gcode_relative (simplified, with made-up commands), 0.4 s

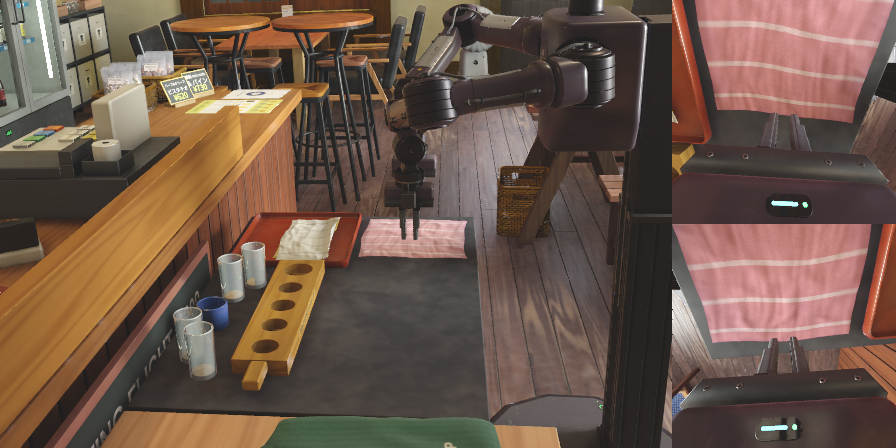R 431 -176 57, 1 1 -100, 100 2 1, 16. L 425 47 57, 0 0 -100, -100 -2 0, 16. Base. Camera 278 1778 744, 17 -92 -35, -99 -16 -5

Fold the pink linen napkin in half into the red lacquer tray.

T1 G91 G1 X-4.5 Y-0.7 Z-3.2 A-0.1 B0.2 C0.1 S16.0
T2 G91 G1 X-4.8 Y-0.5 Z-3.2
